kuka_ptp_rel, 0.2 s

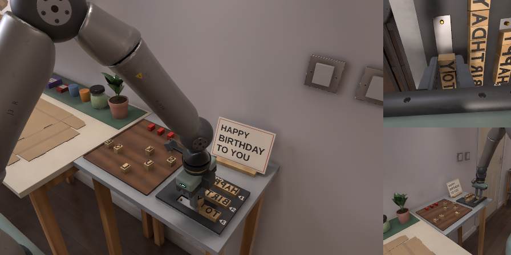R joints 12 32 -14 116 19 31 50, 474 -186 50, 8 0 -100, 100 -1 8, 25. Torso joints 496. Base. Camera 15 -483 645, 68 48 -56, 58 -81 2

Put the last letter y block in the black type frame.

PTP_REL {A1 0.43, A2 1.19, A3 0.38, A4 0.02, A5 0.38, A6 -0.97, A7 -0.50}
GRIP(0.0)
